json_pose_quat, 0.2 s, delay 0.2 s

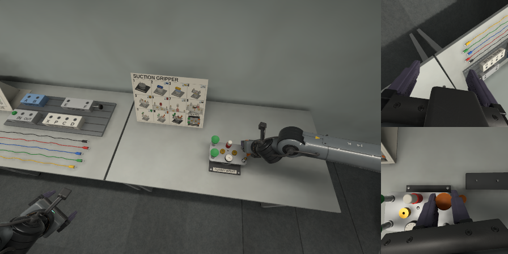R 451 -346 158, 49 -9 -87, -17 -98 0, 28. L 348 423 243, 41 24 -88, 73 49 47, 94. Base. Camera 224 -15 851, 47 -11 -87, -22 -98 0
{"right": {"position": [0.451, -0.346, 0.158], "rotation": [0.024, 0.962, -0.084, 0.258], "gripper": 0.028}, "left": {"position": [0.348, 0.423, 0.243], "rotation": [0.127, 0.461, 0.853, 0.207], "gripper": 0.094}, "base": [0.000, 0.000, 0.000]}

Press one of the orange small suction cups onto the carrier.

{"right": {"position": [0.450, -0.346, 0.156], "gripper": 0.018}}
